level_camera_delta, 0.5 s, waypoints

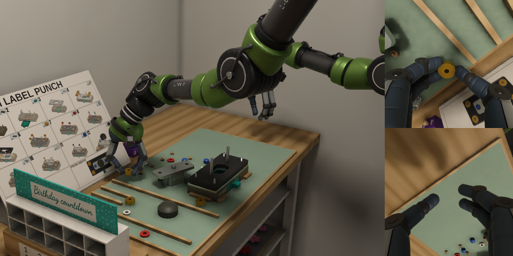R 227 519 1441, 0 100 0, 48 0 -88, 27, tips 0 -23 145, 12 22 146, -12 22 146. L -165 587 1160, 0 100 0, -99 0 -16, 15, tips 0 15 145, 12 -17 147, -12 -17 146. Base. Camera 630, 1 37 93, 100 -2 0

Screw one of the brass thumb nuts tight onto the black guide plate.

R500500500500500500501t500500500i500501500m500501500 L679431432500447500485t500489495i500511496m500510497 B500500500
